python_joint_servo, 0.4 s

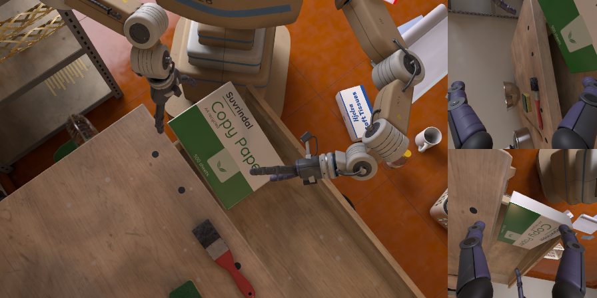R joints 136 11 -104 94 -70 34 22, 416 -78 234, 8 15 -99, -91 42 -1, 126, tips 0 -75 146, 0 74 146. L joints 88 38 -58 64 -61 37 53, 574 151 269, 22 -92 -31, -13 29 -95, 126, tips 0 102 127, 0 -102 129. Torso joints 283. Camera 771 95 1323, -23 -3 -97, -14 99 0
right.servo_j([2.368, 0.184, -1.821, 1.632, -1.229, 0.585, 0.385])
right.gripper.move(0.126)
right.move_thumb(0.000, -0.075, 0.146)
right.move_index(0.000, 0.074, 0.146)
left.servo_j([1.538, 0.671, -1.015, 1.109, -1.067, 0.641, 0.926])
left.gripper.move(0.126)
left.move_thumb(0.000, 0.102, 0.127)
left.move_index(0.000, -0.102, 0.129)
torso.move(0.283)

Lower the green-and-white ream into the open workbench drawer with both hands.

right.servo_j([2.237, 0.242, -1.721, 2.101, -1.178, 0.240, 1.057])
right.move_thumb(0.000, -0.074, 0.145)
right.move_index(0.000, 0.074, 0.147)
left.servo_j([1.390, 0.574, -1.000, 0.912, -0.951, 0.615, 0.978])
